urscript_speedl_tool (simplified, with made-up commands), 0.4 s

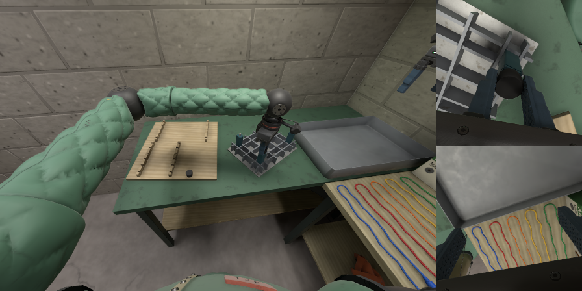R 689 216 502, 0 100 0, 100 0 3, 110. L 186 442 434, 0 100 -1, -61 -1 -79, 29. Base. Head -2 43. Camera 566, 0 69 72, 100 1 0

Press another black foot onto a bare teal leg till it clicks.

right: speedl(in_tool([0.000, 0.000, 0.000, 0.00, 0.00, 0.00]), a=5)
right: rq_move(0)
left: speedl(in_tool([0.000, 0.000, 0.007, 0.01, 0.01, 0.00]), a=5)
left: rq_move(255)
set_base([0.000, 0.000, 0.000])
set_head([0.00, 0.00])
